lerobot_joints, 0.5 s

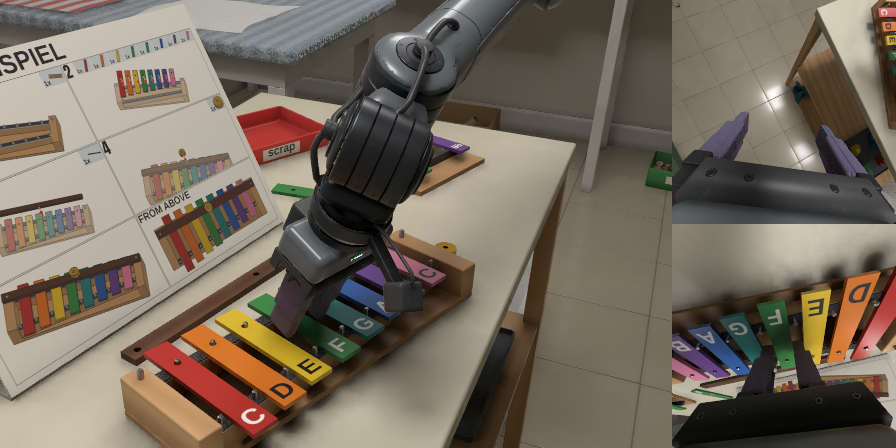R joints 41 10 -30 43 -17 -83 121, 616 -298 56, 2 -42 -91, 100 4 0, 30. L joints 86 31 -118 113 -48 -35 -32, 456 93 164, 40 -15 -91, -26 -97 5, 94. Torso joints 531. Base. Camera 1030 160 474, -63 -62 -47, -71 70 2
{"right_j1.pos": 40.6, "right_j2.pos": 10.1, "right_j3.pos": -30.0, "right_j4.pos": 43.3, "right_j5.pos": -17.5, "right_j6.pos": -83.1, "right_j7.pos": 121.5, "right_grip.pos": 32, "left_j1.pos": 85.8, "left_j2.pos": 31.1, "left_j3.pos": -117.7, "left_j4.pos": 112.9, "left_j5.pos": -47.7, "left_j6.pos": -35.3, "left_j7.pos": -31.9, "left_grip.pos": 100, "t1.pos": 530.6, "forward.pos": 0.0, "left.pos": 0.0, "turn_left.pos": 0.0}

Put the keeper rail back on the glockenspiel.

{"right_j1.pos": 38.5, "right_j2.pos": 11.6, "right_j3.pos": -26.3, "right_j4.pos": 51.9, "right_j5.pos": -21.2, "right_j6.pos": -89.2, "right_j7.pos": 118.8, "right_grip.pos": 40, "left_j1.pos": 85.8, "left_j2.pos": 31.1, "left_j3.pos": -117.7, "left_j4.pos": 112.9, "left_j5.pos": -47.8, "left_j6.pos": -35.3, "left_j7.pos": -31.9, "left_grip.pos": 100, "t1.pos": 530.6, "forward.pos": 0.0, "left.pos": 0.0, "turn_left.pos": 0.0}
